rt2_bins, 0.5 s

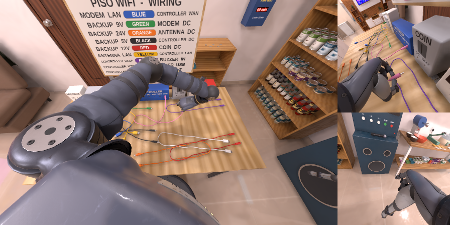R 451 -421 163, 34 3 -94, 10 -100 0, 72, tips 15 -12 123, 15 106 124, 6 43 74, -10 40 66, -21 39 60. L 549 212 48, 22 17 -96, 60 -80 0, 1, tips 18 -34 106, 18 -56 108, 7 -45 62, -10 -43 56, -22 -42 51. Base. Head 33 54. Camera 111 40 620, 49 32 -81, 55 -83 0

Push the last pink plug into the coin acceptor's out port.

0 128 128 128 128 128 128 65 128 128 128 128 128 128 128 128 128 128 128 128 128 128 128 133 132 128 129 127 129 255 128 128 128 128 128 128 128 128 128 128 128 128 128 128 128 128 128 128 128 128
